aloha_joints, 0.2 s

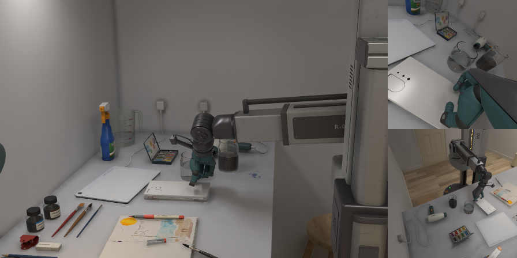R joints -83 84 110 -26 -74 90, 190 630 30, -19 14 -97, 98 2 -19, 13, tips 18 25 104, 17 70 105, 6 36 86, -8 31 78, -18 32 70. Torso joints 560. Camera -1147 377 624, 94 18 -29, 18 -98 -2
[-1.450, 1.461, 0.110, -0.450, -1.291, 1.577, 0.14, 0.018, 0.025, 0.104, 0.017, 0.070, 0.105, 0.006, 0.036, 0.086, -0.008, 0.031, 0.078, -0.018, 0.032, 0.070, 0.560]

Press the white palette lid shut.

[-1.450, 1.441, 0.116, -0.447, -1.276, 1.582, 0.14, 0.018, 0.025, 0.104, 0.017, 0.070, 0.105, 0.006, 0.036, 0.086, -0.008, 0.031, 0.078, -0.018, 0.032, 0.071, 0.560]
